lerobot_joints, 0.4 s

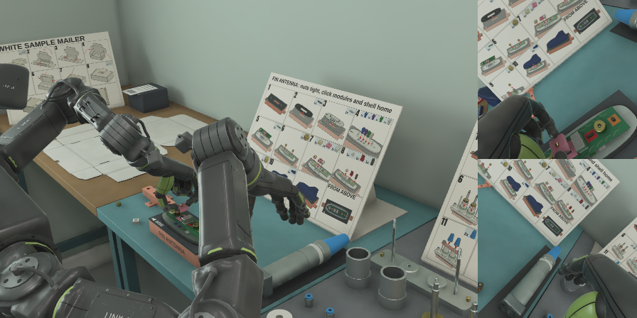R joints 109 72 -73 121 -90 88 -139, 409 -275 153, 0 1 -100, 98 18 1, 96, tips 15 -12 123, 21 106 124, 4 106 125, -13 107 122, -28 104 102. L joints 110 25 -90 121 73 -90 95, 411 19 72, 0 -1 -100, -100 2 0, 9, tips 18 -30 107, 18 -62 108, 6 -45 63, -10 -43 56, -22 -42 51. Torso joints 230. Base. Camera -93 -928 641, 53 75 -40, 80 -59 -6
{"right_j1.pos": 108.7, "right_j2.pos": 71.7, "right_j3.pos": -72.5, "right_j4.pos": 121.4, "right_j5.pos": -90.5, "right_j6.pos": 88.2, "right_j7.pos": -139.3, "right_grip.pos": 100, "right_thumb_x.pos": 15.0, "right_thumb_y.pos": -12.1, "right_thumb_z.pos": 123.1, "right_index_x.pos": 21.1, "right_index_y.pos": 105.7, "right_index_z.pos": 124.2, "right_middle_x.pos": 3.9, "right_middle_y.pos": 106.3, "right_middle_z.pos": 125.3, "right_ring_x.pos": -12.5, "right_ring_y.pos": 106.7, "right_ring_z.pos": 121.6, "right_little_x.pos": -28.2, "right_little_y.pos": 104.4, "right_little_z.pos": 102.2, "left_j1.pos": 110.3, "left_j2.pos": 24.8, "left_j3.pos": -89.9, "left_j4.pos": 121.0, "left_j5.pos": 73.3, "left_j6.pos": -90.4, "left_j7.pos": 95.4, "left_grip.pos": 9, "left_thumb_x.pos": 17.9, "left_thumb_y.pos": -29.6, "left_thumb_z.pos": 107.0, "left_index_x.pos": 18.2, "left_index_y.pos": -62.1, "left_index_z.pos": 108.1, "left_middle_x.pos": 6.2, "left_middle_y.pos": -45.2, "left_middle_z.pos": 62.9, "left_ring_x.pos": -9.8, "left_ring_y.pos": -43.0, "left_ring_z.pos": 55.7, "left_little_x.pos": -22.0, "left_little_y.pos": -42.2, "left_little_z.pos": 50.6, "t1.pos": 230.1, "forward.pos": 0.0, "left.pos": 0.0, "turn_left.pos": 0.0}

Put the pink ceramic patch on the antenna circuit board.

{"right_j1.pos": 108.7, "right_j2.pos": 71.7, "right_j3.pos": -72.5, "right_j4.pos": 121.4, "right_j5.pos": -90.5, "right_j6.pos": 88.2, "right_j7.pos": -139.2, "right_grip.pos": 100, "right_thumb_x.pos": 14.9, "right_thumb_y.pos": -12.0, "right_thumb_z.pos": 123.1, "right_index_x.pos": 21.1, "right_index_y.pos": 105.6, "right_index_z.pos": 124.3, "right_middle_x.pos": 3.9, "right_middle_y.pos": 106.3, "right_middle_z.pos": 125.3, "right_ring_x.pos": -12.6, "right_ring_y.pos": 106.7, "right_ring_z.pos": 121.6, "right_little_x.pos": -28.2, "right_little_y.pos": 104.3, "right_little_z.pos": 102.2, "left_j1.pos": 109.4, "left_j2.pos": 24.1, "left_j3.pos": -90.8, "left_j4.pos": 121.5, "left_j5.pos": 72.0, "left_j6.pos": -90.7, "left_j7.pos": 97.3, "left_grip.pos": 0, "left_thumb_x.pos": 17.8, "left_thumb_y.pos": -34.4, "left_thumb_z.pos": 104.5, "left_index_x.pos": 19.3, "left_index_y.pos": -55.1, "left_index_z.pos": 105.0, "left_middle_x.pos": 6.3, "left_middle_y.pos": -44.5, "left_middle_z.pos": 62.8, "left_ring_x.pos": -9.9, "left_ring_y.pos": -43.2, "left_ring_z.pos": 55.6, "left_little_x.pos": -21.6, "left_little_y.pos": -42.2, "left_little_z.pos": 50.5, "t1.pos": 230.0, "forward.pos": 0.1, "left.pos": 0.0, "turn_left.pos": 0.0}
